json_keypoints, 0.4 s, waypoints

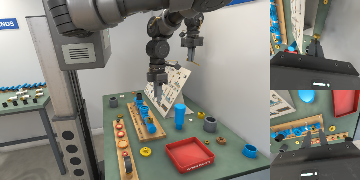R 346 -153 201, 0 0 -100, 15 -99 0, 26. L 590 83 307, 0 0 -100, 99 14 0, 5. Base. Camera 220 -757 491, 4 92 -38, 100 -7 -6
{"right": {"points": [346.3, -153.0, 321.4, 342.9, -129.9, 201.4, 349.6, -175.4, 201.3]}, "left": {"points": [589.8, 83.1, 427.3, 602.0, 84.6, 307.3, 577.6, 81.2, 307.3]}, "base": [0.0, 0.0, 0.000]}

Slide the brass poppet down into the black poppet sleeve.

{"right": {"points": [346.3, -152.9, 321.3, 342.9, -129.8, 201.4, 349.6, -175.2, 201.3]}, "left": {"points": [467.5, 124.8, 413.3, 484.1, 77.3, 303.9, 464.4, 74.5, 303.9]}, "base": [0.2, 0.0, -0.001]}
